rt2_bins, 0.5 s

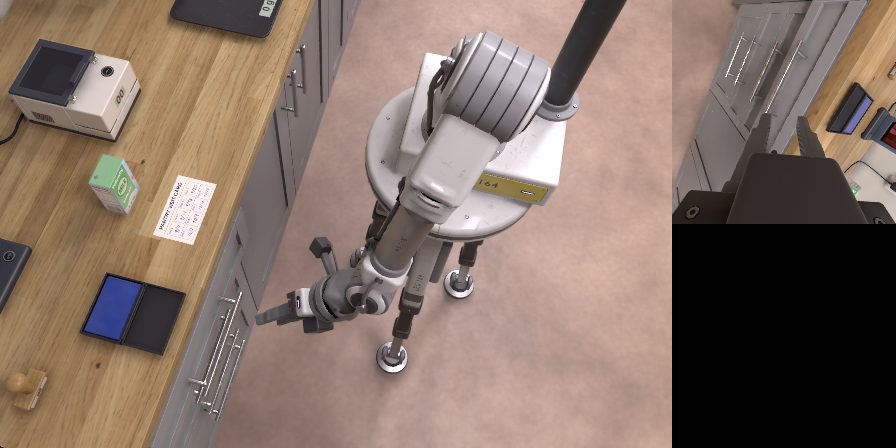R 405 -233 944, 12 -61 -78, 37 -70 61, 30. Camera 672 -64 1952, -41 -10 -91, -26 97 1

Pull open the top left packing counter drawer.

0 142 83 74 168 92 83 160
